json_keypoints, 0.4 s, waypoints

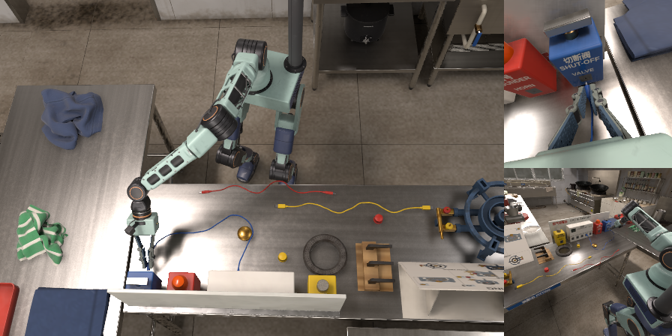R 812 -135 70, 66 20 -73, 30 -96 0, 11. Base. Camera 1092 478 1758, -39 -20 -90, -32 94 -7
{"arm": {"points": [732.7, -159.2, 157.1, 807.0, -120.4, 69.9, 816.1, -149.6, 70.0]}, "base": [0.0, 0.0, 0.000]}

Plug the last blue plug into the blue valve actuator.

{"arm": {"points": [738.6, -156.8, 155.3, 814.8, -123.8, 68.2, 820.6, -142.9, 68.2]}}
